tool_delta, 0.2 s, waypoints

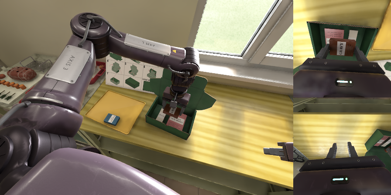R 426 416 119, 6 94 34, -99 0 17, 35. L 129 494 348, -1 100 0, -89 -1 46, 79. Base. Head 30 49. Camera 1475, 0 75 66, 100 0 0

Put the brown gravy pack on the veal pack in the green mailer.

R499501499500500500500 L487462508501500499498 B500499500 E499500
